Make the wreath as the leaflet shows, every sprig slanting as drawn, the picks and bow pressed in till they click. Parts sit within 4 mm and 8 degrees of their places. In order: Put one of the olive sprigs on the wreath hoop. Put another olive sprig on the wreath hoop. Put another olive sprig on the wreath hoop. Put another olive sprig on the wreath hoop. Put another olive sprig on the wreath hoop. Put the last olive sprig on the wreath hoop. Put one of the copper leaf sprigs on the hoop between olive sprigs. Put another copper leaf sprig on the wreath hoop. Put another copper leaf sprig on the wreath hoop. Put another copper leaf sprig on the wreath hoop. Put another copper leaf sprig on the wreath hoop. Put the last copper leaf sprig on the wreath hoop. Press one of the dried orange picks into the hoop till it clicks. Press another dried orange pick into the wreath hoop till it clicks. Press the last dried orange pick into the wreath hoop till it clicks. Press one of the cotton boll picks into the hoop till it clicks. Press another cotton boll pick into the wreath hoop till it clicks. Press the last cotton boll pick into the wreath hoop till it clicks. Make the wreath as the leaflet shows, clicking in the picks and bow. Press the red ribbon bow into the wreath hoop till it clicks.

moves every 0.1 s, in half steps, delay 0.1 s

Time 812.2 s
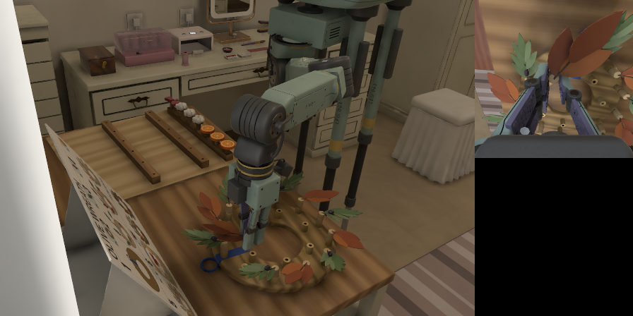C531 R514639407500600500440500580014e559588485

hold
hold
R500522500
R500542500500498500500
R499546498
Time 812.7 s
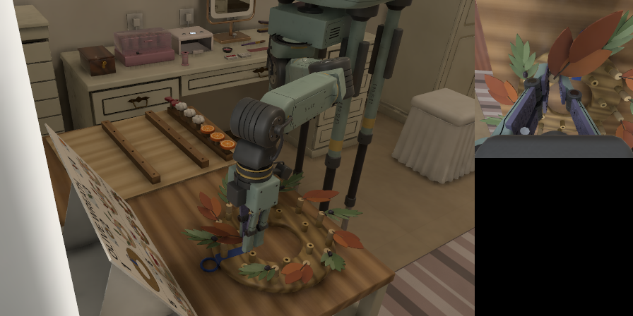C531 R514644407500600500440500580014e560590484

R498534501
R500524500
R500518500
R502514499
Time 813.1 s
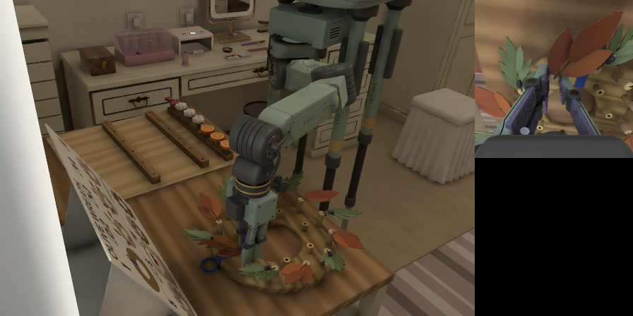C531 R513649407500600500439500579014e561593484

R500516500
R500522500
R498524501
R498516501
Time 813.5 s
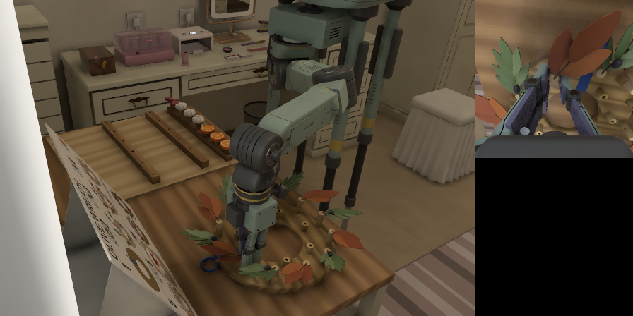C531 R514654407500600500439500579014e562594484

hold
hold
R498502501501500502510
R498502501501500502503
